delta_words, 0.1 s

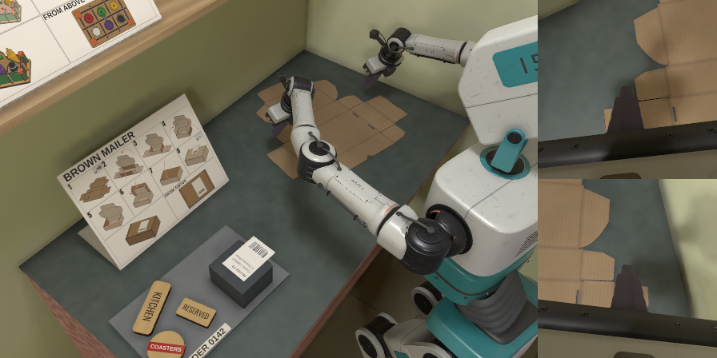R 347 1075 1445, -21 91 34, 85 0 53, 0. L 20 1075 1200, -24 91 33, 81 0 59, 0. Base. Camera 1130, 0 74 68, 100 0 0

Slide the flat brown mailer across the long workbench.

R left 4 down 22 near 4 tipaway 0 open 1 L down 22 away 1 B500500500
